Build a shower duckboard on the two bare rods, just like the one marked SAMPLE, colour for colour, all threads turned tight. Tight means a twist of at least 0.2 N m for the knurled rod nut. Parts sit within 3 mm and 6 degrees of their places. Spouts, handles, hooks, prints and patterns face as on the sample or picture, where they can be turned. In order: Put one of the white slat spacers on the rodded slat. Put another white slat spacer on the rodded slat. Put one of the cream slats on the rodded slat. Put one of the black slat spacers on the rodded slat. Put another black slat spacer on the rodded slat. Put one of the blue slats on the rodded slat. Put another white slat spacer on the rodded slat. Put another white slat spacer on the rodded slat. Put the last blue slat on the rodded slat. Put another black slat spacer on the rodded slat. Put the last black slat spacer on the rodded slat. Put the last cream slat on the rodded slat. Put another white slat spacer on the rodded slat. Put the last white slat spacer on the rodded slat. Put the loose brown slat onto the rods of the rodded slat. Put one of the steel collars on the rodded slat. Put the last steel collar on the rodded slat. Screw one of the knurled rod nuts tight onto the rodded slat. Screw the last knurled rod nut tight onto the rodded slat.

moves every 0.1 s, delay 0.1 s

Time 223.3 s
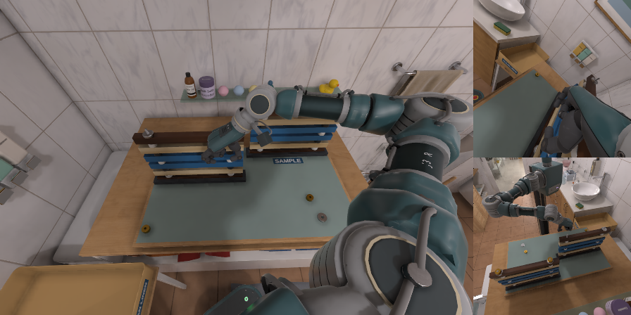C550 R496610335499600500402500480026t516518606i516575608m506544575r490540566l479539559e596555312 E468550

R549526487
R549525487500499500500
R549525487
R548525487500499499500
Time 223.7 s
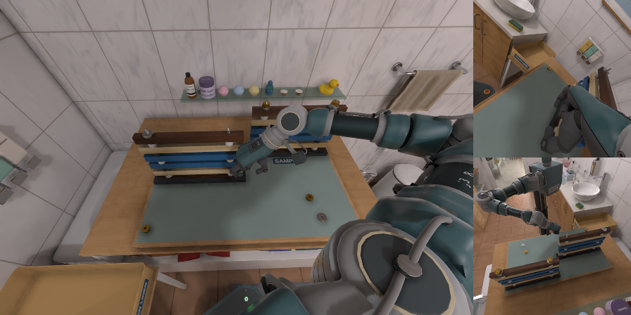C550 R516620330499600500402499480026t516518606i516575608m506544575r490540566l479539559e608554296 E468550

R548526487
R549526487500499499500e516499464
R550525487e514501464
R549524486500498500500e510500469
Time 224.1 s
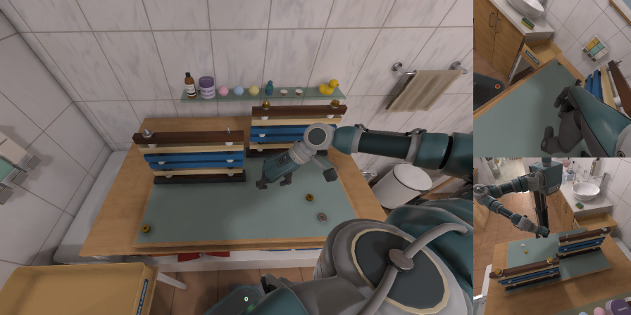C550 R536630325500600500402500479026t516518606i516575608m506544575r490540566l479539559e614552281 E468550

R549524486500498499500e507497474
R548525486500498499500e506500476
R549525487500497499500
R549524487500497499500
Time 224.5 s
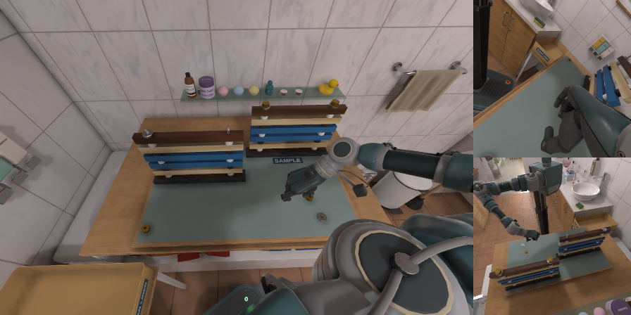C550 R556641320499600500403499476026t516518606i516575608m506544575r490540566l479539559e617552271 E468550

R548525487500497499500
R544525487500497499500
R533522490500497500500
R521518494
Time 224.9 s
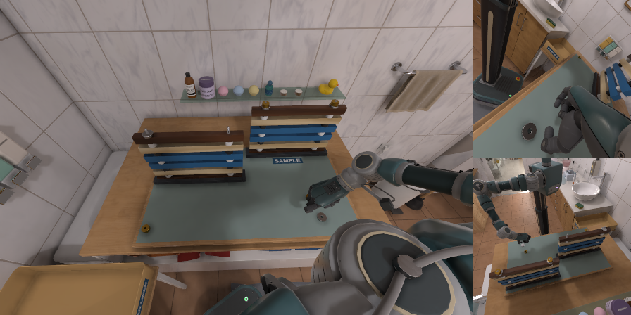C550 R575651315499600500404500473026t516518606i516575608m506544575r490540566l479539559e618553266 E468550

R509511498500499499500
hold
hold
R499499499
